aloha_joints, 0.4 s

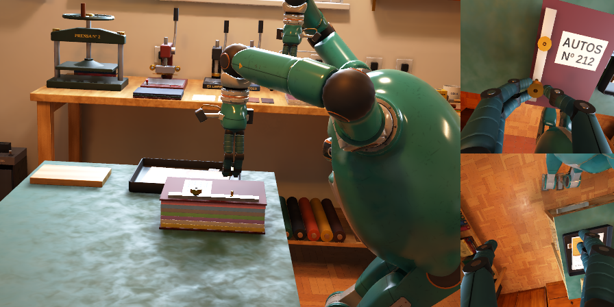R joints 136 89 -54 125 137 -112 -10, 308 -226 280, 0 0 -100, 0 100 0, 126, tips 0 -75 146, 12 74 147, -12 74 147. L joints 95 117 -49 129 116 -92 151, 355 363 144, 2 0 -100, 34 -94 0, 14, tips 0 16 144, 12 -16 146, -12 -15 146. Torso joints 365. Base. Camera 79 1731 538, 19 -95 -25, -98 -21 5
[1.657, 2.047, -0.857, 2.248, 2.025, -1.600, 2.641, 0.11, 0.000, 0.016, 0.144, 0.012, -0.016, 0.146, -0.012, -0.015, 0.146, 2.382, 1.547, -0.940, 2.177, 2.385, -1.957, -0.170, 1.00, 0.000, -0.075, 0.146, 0.012, 0.074, 0.147, -0.012, 0.074, 0.147, 0.365, 0.000, 0.000, 0.000]

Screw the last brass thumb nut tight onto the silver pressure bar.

[1.654, 2.070, -0.854, 2.271, 2.042, -1.595, 2.685, 0.00, 0.000, -0.003, 0.135, 0.012, 0.000, 0.139, -0.012, 0.001, 0.139, 2.383, 1.548, -0.940, 2.177, 2.385, -1.957, -0.169, 1.00, 0.000, -0.075, 0.146, 0.012, 0.074, 0.147, -0.012, 0.074, 0.147, 0.365, 0.000, 0.000, 0.000]
